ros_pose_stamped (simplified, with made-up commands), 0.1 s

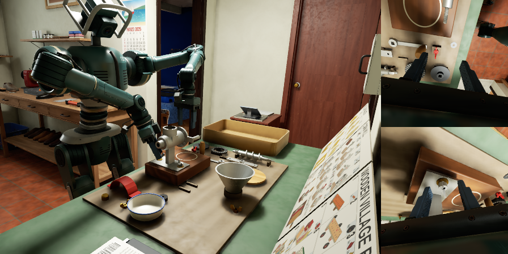R 421 -45 87, 33 25 -91, -61 80 0, 50. L 421 144 164, 0 0 -100, -99 11 0, 62. Base. Camera 1022 -749 450, -53 81 -27, 83 55 3
right_pose: {position: {x: 0.4210, y: -0.0451, z: 0.0866}, orientation: {x: -0.313, y: 0.926, z: 0.066, w: 0.200}}
right_gripper: {position: 0.0498}
left_pose: {position: {x: 0.4206, y: 0.1436, z: 0.1643}, orientation: {x: -0.666, y: 0.746, z: 0.002, w: 0.001}}
left_gripper: {position: 0.0625}
base: {forward: 0.0000, left: 0.0000, turn_left: 0.000}

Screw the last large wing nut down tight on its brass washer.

right_pose: {position: {x: 0.4089, y: -0.0471, z: 0.0929}, orientation: {x: -0.364, y: 0.909, z: 0.051, w: 0.196}}
right_gripper: {position: 0.0640}
left_pose: {position: {x: 0.4205, y: 0.1432, z: 0.1644}, orientation: {x: -0.667, y: 0.745, z: 0.002, w: 0.001}}
left_gripper: {position: 0.0630}
